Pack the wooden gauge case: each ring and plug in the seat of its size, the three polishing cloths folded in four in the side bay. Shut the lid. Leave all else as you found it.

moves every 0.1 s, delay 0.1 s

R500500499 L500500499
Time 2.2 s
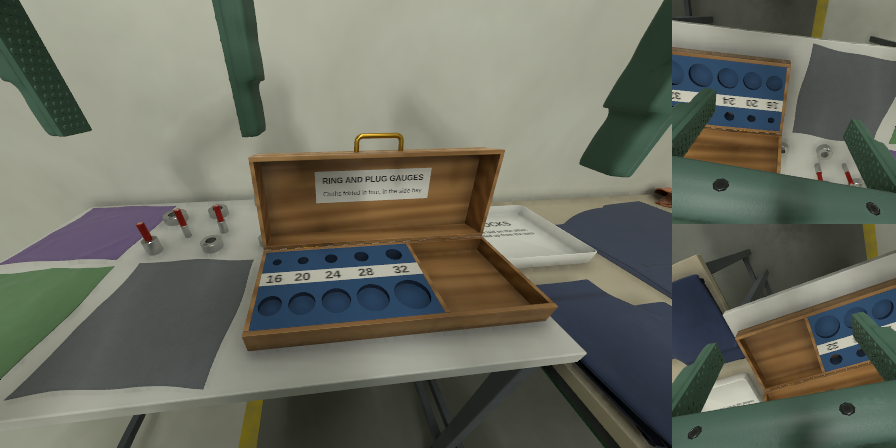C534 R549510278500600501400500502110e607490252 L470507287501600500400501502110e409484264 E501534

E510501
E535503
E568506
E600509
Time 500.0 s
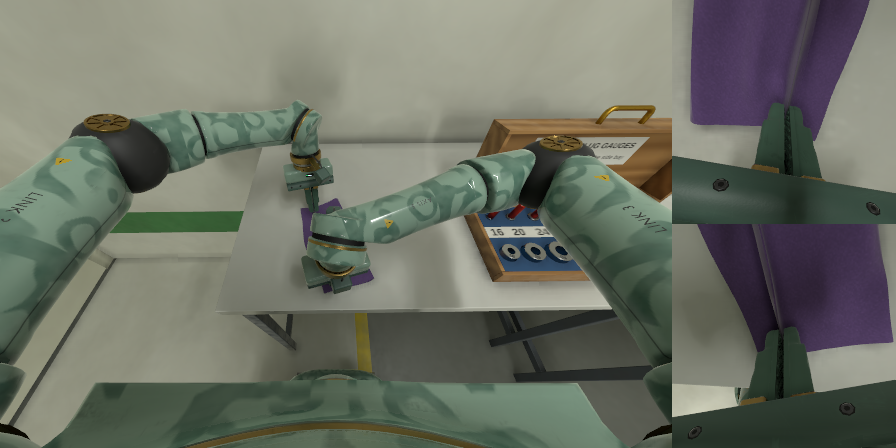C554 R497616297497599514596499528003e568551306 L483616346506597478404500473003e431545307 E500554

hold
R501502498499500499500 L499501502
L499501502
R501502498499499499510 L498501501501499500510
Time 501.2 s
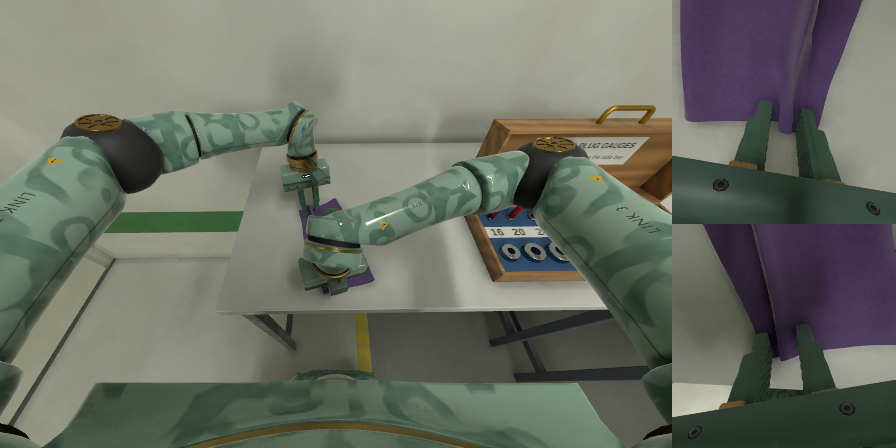C554 R496617296497599513596499528023e566551306 L481617346506598479404500473022e429544307 E500554

R498501499 L497501498
R498501499500500500505 L497502499500500500505
R497501498 L497502499
R497501498 L497501499
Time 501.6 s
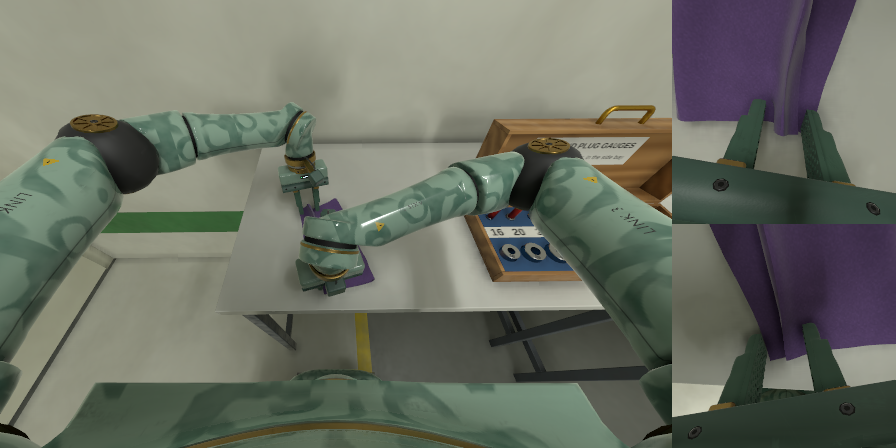C554 R494617295497599513596499528033e564552306 L480617345506598479404500473032e427545307 E500554

R498501499 L498502499
R500501500
R500501500
R500501500
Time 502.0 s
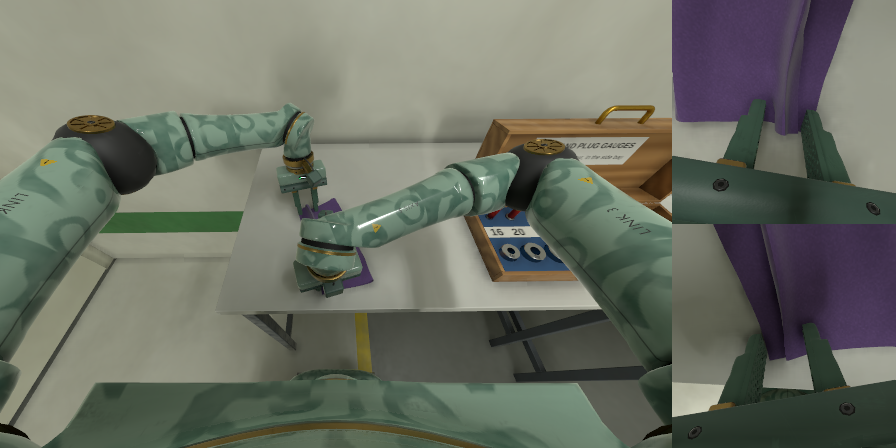C554 R494618295497599513596499528033e564552306 L479617345507598479404501473032e427545307 E500554

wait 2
R499500500 L499500499
R498499500 L498499499
R495499499 L495499498
R493499498 L493499498
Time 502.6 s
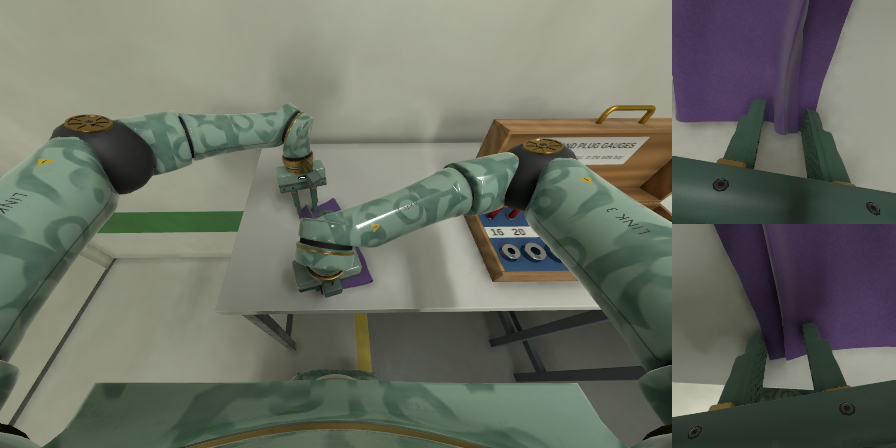C554 R493617295497599513596499528033e563552306 L478617345506598479404500473032e426544306 E500554

R491499497 L491499497
R491499497 L491499497
R491499497 L491499497
R492499497 L492499497
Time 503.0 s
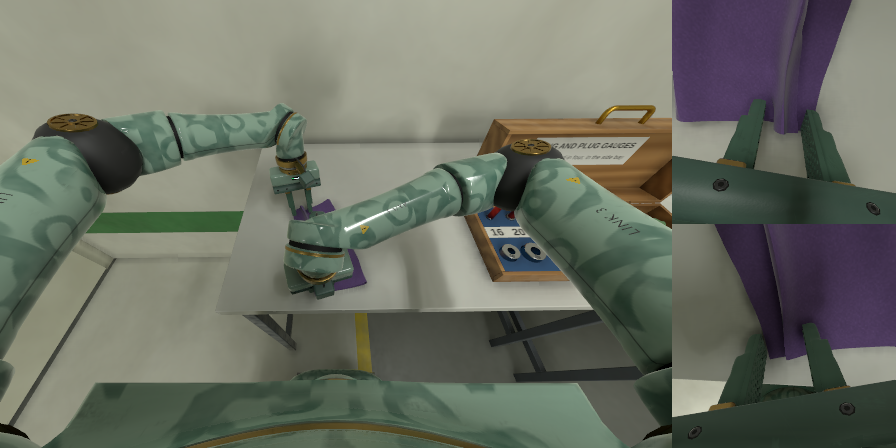C554 R489617294497599513596499528033e559552306 L474617344506598479404500473032e422544306 E500554

R492498498 L492498498
R493495498 L493495498
R495493499 L495493498
R498491499 L498491499
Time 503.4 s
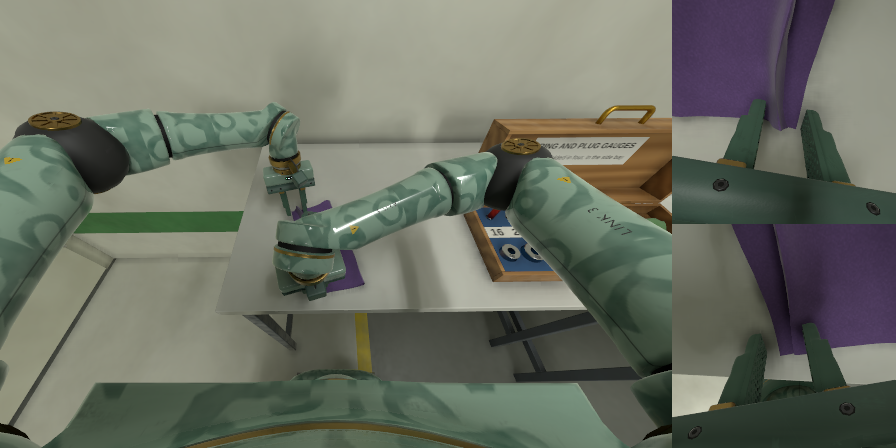C554 R486616293497599513596499528033e556551306 L471615343506598479404500473032e419542305 E500554

R501491500 L501490500
R503491500 L503490500
R504491500 L504491500
R504491501 L504492501
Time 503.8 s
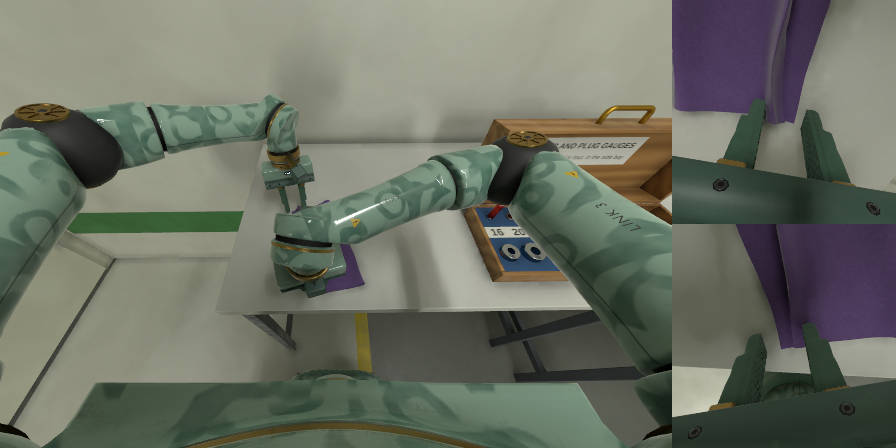C554 R487612293497599513596499528033e557549307 L472611343506598479404500473032e419540305 E500554

R504491501 L504492501
R504492501 L504491501
R504492500 L504491501
R504492500 L504492500
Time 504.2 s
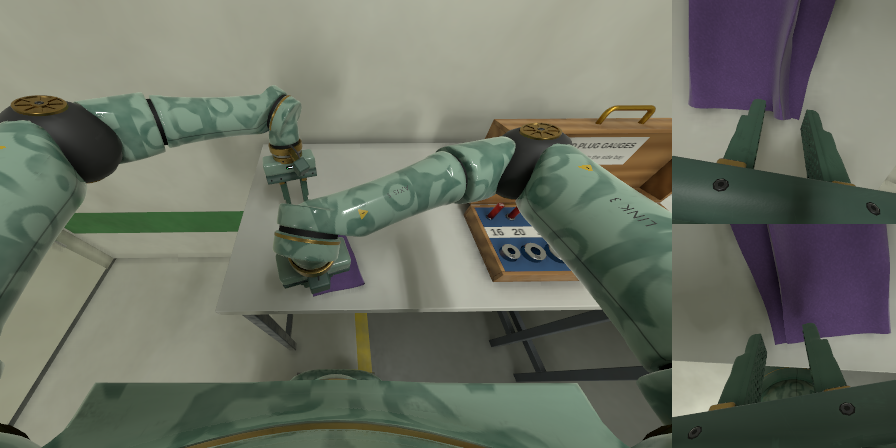C554 R489608294497599513596499528033e559547307 L474608344506598479404500473032e420538306 E500554

R503493500 L504494500
R503494501 L503494500
R502496501 L502495500
R501497500 L501496500
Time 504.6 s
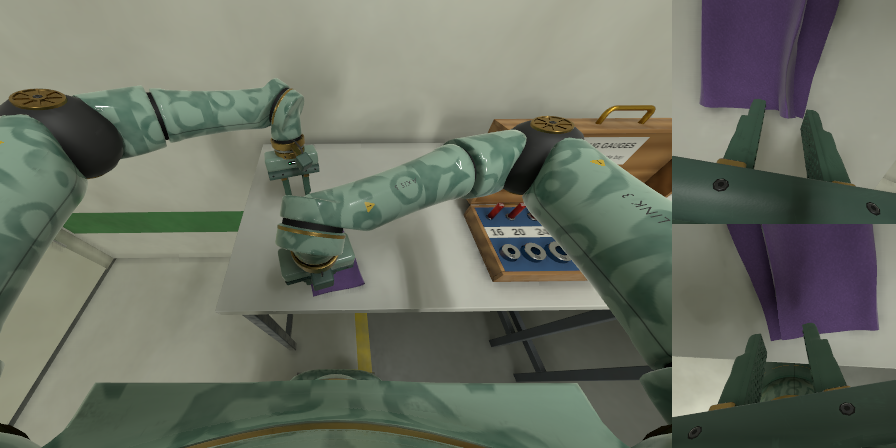C554 R490606294497599513596499528033e560545307 L475605344506598479404500473032e421537306 E500554

R501498499
hold
hold
hold
R504498501501496500500 L500498498500497500500
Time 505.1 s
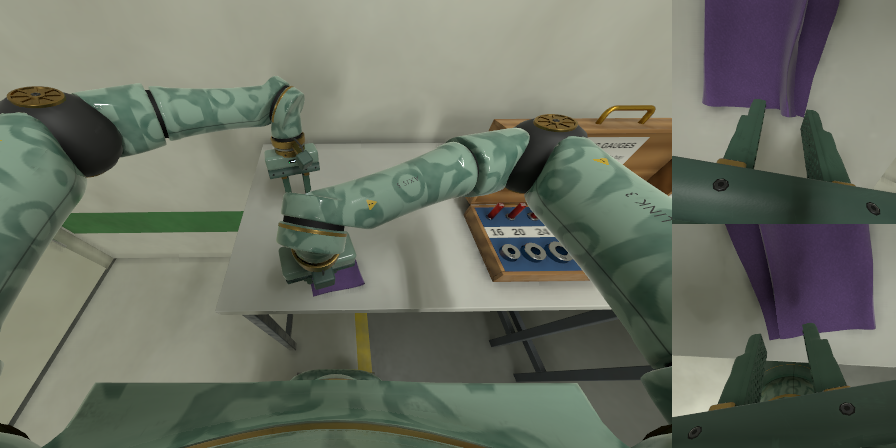C554 R490605294497599513596499528033e561545307 L475605344506598479404500473032e421537306 E500554

R509496503501493501500 L499496497499493500500
R514493506501489501500 L499494496499490500500
R518490508502486501503 L499492494498488499503
R519490508502485501500 L498491493498486499500
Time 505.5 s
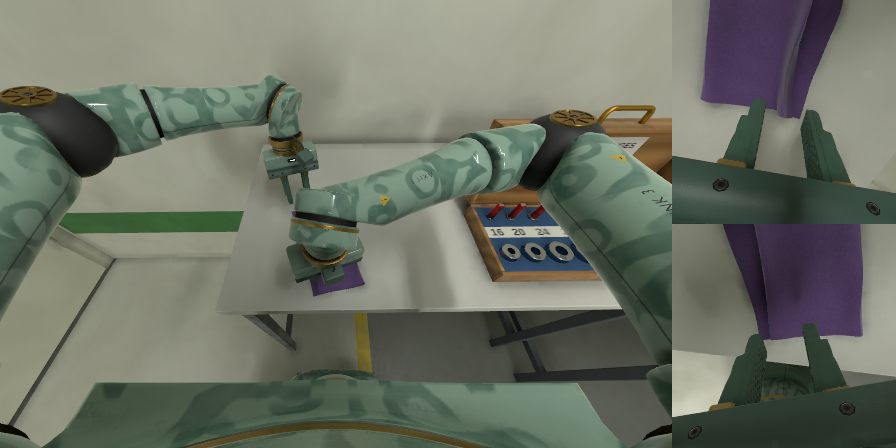C554 R495603296494599514592499540033e568541307 L475603343509597479407500462032e418536305 E500554

R519490508502485502500 L497490493498484499500
R517491509502485502500 L498491492498483498500
R516493510502485502500 L498492491498483498503
R514494510502485502500 L497493489497483498500
